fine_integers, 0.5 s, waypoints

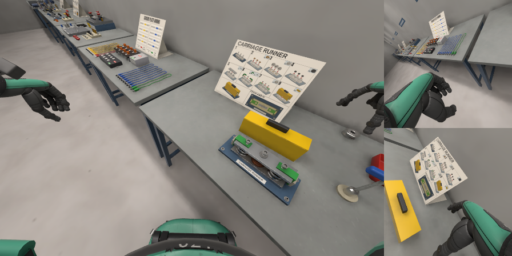R 427 -479 1022, 0 0 -100, 99 -14 1, 96, tips 15 -12 123, 24 105 124, 6 106 125, -10 40 67, -21 39 60. L 426 423 1017, 0 -1 -100, -99 -16 0, 30, tips 15 -24 124, 21 -69 125, 4 -70 126, -12 -69 122, -27 -72 110. Base. Camera 138 2 1289, 65 2 -76, 2 -100 0
42725,-47857,102157,23726,20509,24,9600,1512,-1229,12299,2388,10543,12433,607,10639,12530,-968,3975,6657,-2147,3932,6022,42605,42335,101704,23839,-20365,108,3038,1503,-2399,12440,2135,-6906,12536,368,-6968,12555,-1222,-6939,12154,-2737,-7192,10955,0,0,0

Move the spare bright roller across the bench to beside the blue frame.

43374,-49595,100992,24347,19775,42,8833,1512,-329,12399,2388,9343,12533,607,9639,12530,-969,3978,6640,-2146,3926,6100,42620,42278,101724,23839,-20368,81,3066,1466,-2372,12442,2138,-6901,12538,371,-6973,12552,-1217,-6851,12126,-2739,-7153,10954,0,0,0
